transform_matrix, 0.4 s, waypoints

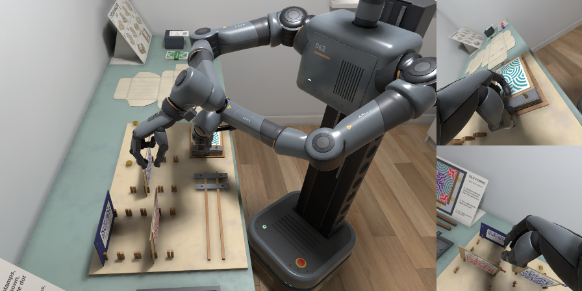R 691 -102 251, 17 22 -96, 83 -55 3, 14, tips 17 32 124, 25 62 125, 6 62 125, -13 40 66. L 407 -261 47, -2 1 -100, 37 93 0, 13, tips 17 -25 108, 26 -66 109, 6 -44 75, -13 -40 66. Base. Camera 924 459 814, -48 -59 -65, -80 60 3
right matrix: 0.525 0.834 0.172 0.691 0.806 -0.552 0.215 -0.102 0.274 0.026 -0.961 0.251; gripper: 0.014; thumb: 0.017 0.032 0.124; index: 0.025 0.062 0.125; middle: 0.006 0.062 0.125; ring: -0.013 0.040 0.066
left matrix: -0.927 0.374 -0.021 0.407 0.374 0.927 0.012 -0.261 0.024 0.003 -1.000 0.047; gripper: 0.013; thumb: 0.017 -0.025 0.108; index: 0.026 -0.066 0.109; middle: 0.006 -0.044 0.075; ring: -0.013 -0.040 0.066
base: 0.000 0.000 0.000

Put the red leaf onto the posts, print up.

right matrix: 0.525 0.834 0.172 0.690 0.806 -0.552 0.215 -0.102 0.274 0.026 -0.961 0.252; middle: 0.006 0.062 0.124
left matrix: -0.928 0.372 -0.021 0.419 0.372 0.928 0.007 -0.245 0.022 -0.002 -1.000 0.077; thumb: 0.017 -0.026 0.108; index: 0.025 -0.066 0.109; ring: -0.013 -0.040 0.065
